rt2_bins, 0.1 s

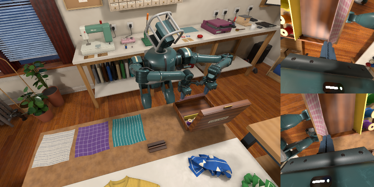R 361 63 127, 0 0 -100, 100 0 0, 2. L 366 256 130, -1 2 -100, -100 1 1, 2. Base. Camera 979 -374 864, -71 13 -69, 24 97 -6

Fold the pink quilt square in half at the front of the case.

0 129 128 128 128 128 128 255 128 128 128 128 128 128 242 128 128 128
